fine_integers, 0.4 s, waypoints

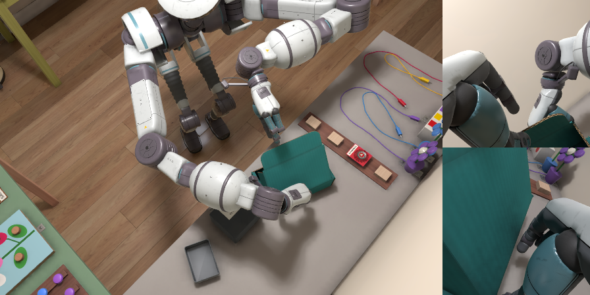R 911 1 962, 1 0 -100, 5 100 0, 46, tips 21 13 153, 21 103 154, 9 55 93. L 731 17 1154, 64 -4 -77, -76 5 -64, 17, tips 21 -32 153, 23 -85 154, 9 -54 92. Base. Camera 1204 -339 2274, -41 15 -90, 46 89 -6
91087,79,96175,734,31352,1,4571,2134,1262,15327,2106,10280,15442,869,5467,9306,73132,1737,115363,-17630,18823,-6863,1708,2132,-3191,15320,2257,-8473,15446,878,-5405,9240,0,0,0

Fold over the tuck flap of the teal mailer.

90917,110,96131,723,31376,17,4601,2142,1212,15327,2107,10297,15443,870,5468,9317,73454,1748,114912,-17453,18647,-7053,1241,2132,-3691,15320,2257,-8073,15446,871,-5450,9234,4,-3,0
